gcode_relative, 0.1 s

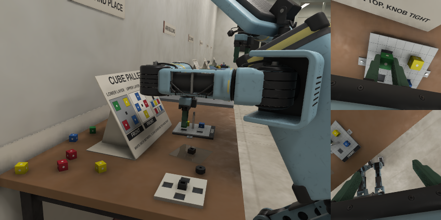R 393 -286 331, 0 0 -100, 0 -100 0, 110. L 485 31 47, 2 0 -100, 43 -90 1, 24. Base. Camera -92 866 352, 62 -75 -24, -76 -65 5

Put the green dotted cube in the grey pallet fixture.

T2 G91 G1 X0.2 Y-0.1 Z-2.7 A0.0 B0.0 C0.0 S0.0
